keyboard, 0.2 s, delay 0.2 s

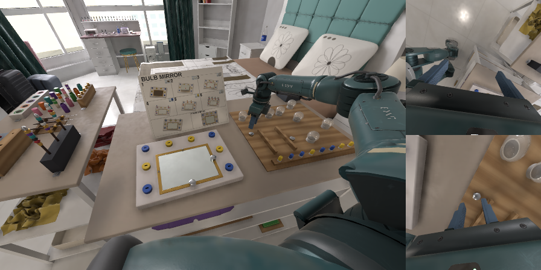R 238 448 577, -3 100 2, 57 0 82, 36. L -413 247 28, 0 100 1, -50 -1 86, 110. Base. Head -26 42. Camera 1332, 0 67 74, 100 0 0

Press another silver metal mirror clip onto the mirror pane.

-
